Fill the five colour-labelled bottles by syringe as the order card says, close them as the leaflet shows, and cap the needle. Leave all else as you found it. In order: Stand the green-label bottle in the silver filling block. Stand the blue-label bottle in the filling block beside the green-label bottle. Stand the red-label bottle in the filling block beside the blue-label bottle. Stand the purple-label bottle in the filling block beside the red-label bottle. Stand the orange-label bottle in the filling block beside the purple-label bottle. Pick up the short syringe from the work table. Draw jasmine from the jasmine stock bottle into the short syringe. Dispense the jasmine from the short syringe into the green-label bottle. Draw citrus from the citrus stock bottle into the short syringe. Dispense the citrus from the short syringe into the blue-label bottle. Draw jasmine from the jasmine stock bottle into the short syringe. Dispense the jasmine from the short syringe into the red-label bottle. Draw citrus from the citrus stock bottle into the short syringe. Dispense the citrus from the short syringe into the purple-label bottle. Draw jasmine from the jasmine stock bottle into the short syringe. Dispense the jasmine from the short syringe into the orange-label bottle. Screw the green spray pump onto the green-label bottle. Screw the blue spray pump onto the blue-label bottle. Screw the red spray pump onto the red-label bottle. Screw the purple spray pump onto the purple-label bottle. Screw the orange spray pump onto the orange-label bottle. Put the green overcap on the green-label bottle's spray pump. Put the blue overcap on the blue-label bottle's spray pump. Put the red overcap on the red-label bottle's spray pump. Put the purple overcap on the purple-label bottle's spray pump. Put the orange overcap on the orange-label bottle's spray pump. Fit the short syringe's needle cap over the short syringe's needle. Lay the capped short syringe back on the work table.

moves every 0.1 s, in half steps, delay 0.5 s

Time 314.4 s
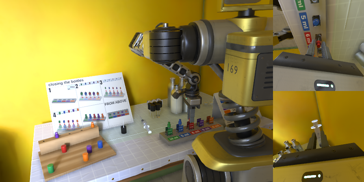C518 R634562539489502599599500511015e689560431 L563619485500600500482500598022e505523472

L500500500500392500500
L500500500500392500500e497510498
L500500500500392500500
L500500500500392500500
L500500500500392500500
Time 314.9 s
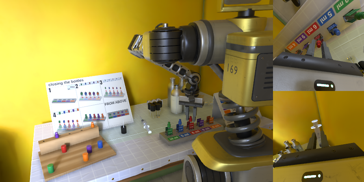C518 R634562539489502599599500511015e689560431 L563619485500600500404500527022e503525472

L500500500500394500500e497508498
L500500500500396500487
L501500498500428500500
hold
L500500500500496500500
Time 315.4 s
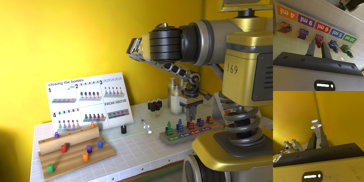C518 R634562539489502599599500511015e689559431 L563618485500600500420500440022e502528471

L500500500500502500500
L500502500500536500494
L500502500500580500500
L500502500500604500500
L500502500500608500500e507484505
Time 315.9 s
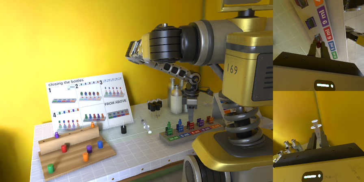C518 R634562539489502599599500511015e689560431 L563618485500600500480500402015e501530470

L500502500500608500500
L500502500500608500500
L500502500500608500500
L500502500500608500500
L502502501500608500500e509488504
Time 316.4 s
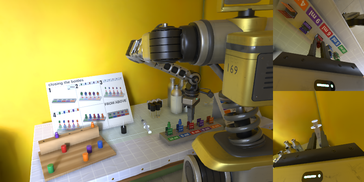C518 R634562539489502599599500511015e689560431 L563619485500600500436500423015e501529471

L502502501500608500500
L502502501500608500500
L502502501501608498500
L502502501501610498500e508488503
L502502501501610498500
